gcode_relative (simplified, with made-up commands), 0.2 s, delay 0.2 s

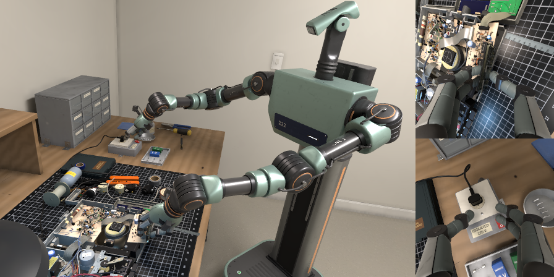R 501 -616 74, 32 -49 -81, -90 -42 -10, 38, tips 0 -28 145, 12 27 146, -12 27 147. L 706 -41 47, 21 -49 -85, -82 39 -43, 10, tips 0 17 145, 12 -11 145, -12 -11 147. Camera 1020 545 668, -59 -69 -42, -79 61 10

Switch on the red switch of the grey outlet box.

T1 G91 G1 X-0.7 Y0.3 Z-5.6 A0.0 B0.0 C0.0 S38.1
T2 G91 G1 X0.0 Y0.0 Z0.0 A0.0 B0.0 C0.0 S0.3
